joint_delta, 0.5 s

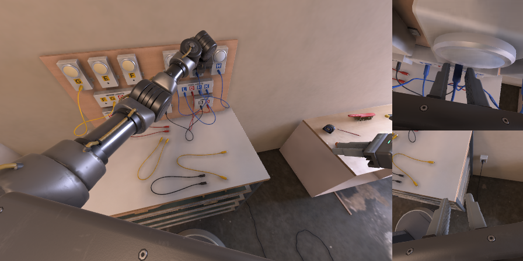R joints 76 82 -72 119 -55 8 82, 487 -389 333, 44 48 -76, 74 -67 1, 25. L joints 74 -4 -26 38 -17 -83 58, 828 164 350, 51 24 -83, 42 -91 -1, 25. Torso joints 872. Base. Head 12 50. Camera 126 16 744, 63 14 -77, 21 -98 0

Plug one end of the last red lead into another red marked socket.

R501501501502499500501500 L456493505612652428350500 B500500500
